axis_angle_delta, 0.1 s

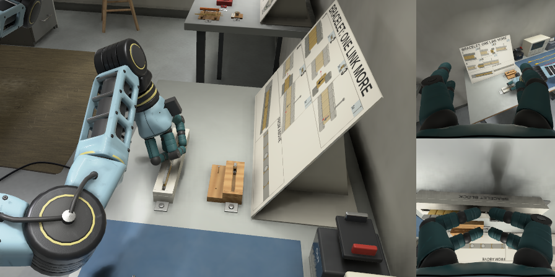R 485 66 28, 42 -5 -91, 14 99 0, 10, tips 19 -14 108, 19 12 107, -19 11 107, -19 -12 108. L 387 309 393, 84 -46 -30, -51 -85 -15, 112, tips 19 66 131, 19 -66 131, -19 -66 131, -19 66 131. Base. Camera 461 -543 527, 11 79 -60, 99 -11 3

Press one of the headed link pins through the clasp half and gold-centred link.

right position: 0.0 0.0 0.4; gripper: 1.1; thumb: 0.0 0.0 0.1; index: 0.0 0.2 0.2; middle: 0.0 0.3 0.2; ring: 0.0 -0.2 0.1
left position: 0.0 0.0 0.0; rotation: 0.61 -0.79 0.00 0.1
base: 0.0 0.0 0.0
